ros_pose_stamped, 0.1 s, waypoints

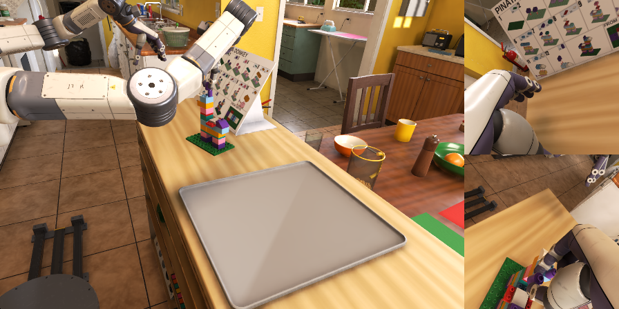R 619 -289 236, 0 1 -100, 5 100 1, 4, tips 15 32 124, 16 58 126, 7 45 63, -10 43 56, -22 42 51. L 624 32 248, 0 0 -100, -100 0 0, 96, tips 15 12 123, 21 -106 124, 4 -106 125, -13 -107 122, -28 -104 102. Camera 29 -944 495, 64 59 -50, 69 -72 4
right_pose: {position: {x: 0.6187, y: -0.2885, z: 0.2357}, orientation: {x: -0.026, y: -1.000, z: -0.006, w: 0.002}}
right_gripper: {position: 0.0044}
right_thumb: {thumb_x: 0.0154, thumb_y: 0.0318, thumb_z: 0.1244}
right_index: {index_x: 0.0158, index_y: 0.0576, index_z: 0.1258}
right_middle: {middle_x: 0.0066, middle_y: 0.0448, middle_z: 0.0629}
right_ring: {ring_x: -0.0100, ring_y: 0.0433, ring_z: 0.0558}
right_little: {little_x: -0.0218, little_y: 0.0417, little_z: 0.0511}
left_pose: {position: {x: 0.6242, y: 0.0318, z: 0.2479}, orientation: {x: -0.708, y: 0.706, z: 0.000, w: 0.000}}
left_gripper: {position: 0.0960}
left_thumb: {thumb_x: 0.0151, thumb_y: 0.0120, thumb_z: 0.1231}
left_index: {index_x: 0.0211, index_y: -0.1057, index_z: 0.1242}
left_middle: {middle_x: 0.0040, middle_y: -0.1062, middle_z: 0.1253}
left_ring: {ring_x: -0.0125, ring_y: -0.1069, ring_z: 0.1216}
left_little: {little_x: -0.0281, little_y: -0.1044, little_z: 0.1022}

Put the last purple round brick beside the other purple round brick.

right_pose: {position: {x: 0.6406, y: -0.2538, z: 0.2257}, orientation: {x: -0.024, y: -1.000, z: -0.008, w: 0.001}}
right_gripper: {position: 0.0005}
right_thumb: {thumb_x: 0.0158, thumb_y: 0.0408, thumb_z: 0.1224}
right_index: {index_x: 0.0173, index_y: 0.0486, index_z: 0.1230}
right_middle: {middle_x: 0.0066, middle_y: 0.0448, middle_z: 0.0630}
right_ring: {ring_x: -0.0103, ring_y: 0.0427, ring_z: 0.0560}
right_little: {little_x: -0.0209, little_y: 0.0405, little_z: 0.0524}
left_pose: {position: {x: 0.6242, y: 0.0312, z: 0.2480}, orientation: {x: -0.709, y: 0.706, z: 0.000, w: 0.000}}
